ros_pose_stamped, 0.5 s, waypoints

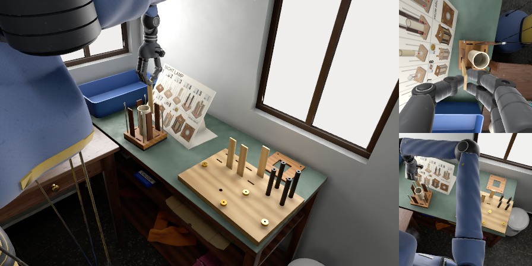R 741 192 1048, -8 1 -100, -99 15 8, 0, tips 0 -13 175, 15 10 177, -15 10 177. Camera -178 -670 1611, 70 44 -56, 56 -83 5
pose: {position: {x: 0.7410, y: 0.1921, z: 1.0478}, orientation: {x: 0.651, y: -0.758, z: -0.031, w: 0.029}}
gripper: {position: 0.0003}
thumb: {thumb_x: 0.0000, thumb_y: -0.0126, thumb_z: 0.1754}
index: {index_x: 0.0152, index_y: 0.0100, index_z: 0.1773}
middle: {middle_x: -0.0152, middle_y: 0.0103, middle_z: 0.1773}

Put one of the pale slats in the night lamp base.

pose: {position: {x: 0.7401, y: 0.1906, z: 0.9762}, orientation: {x: 0.655, y: -0.755, z: -0.029, w: 0.023}}
gripper: {position: 0.0000}
thumb: {thumb_x: 0.0000, thumb_y: 0.0033, thumb_z: 0.1677}
index: {index_x: 0.0152, index_y: -0.0021, index_z: 0.1719}
middle: {middle_x: -0.0152, middle_y: -0.0019, middle_z: 0.1713}
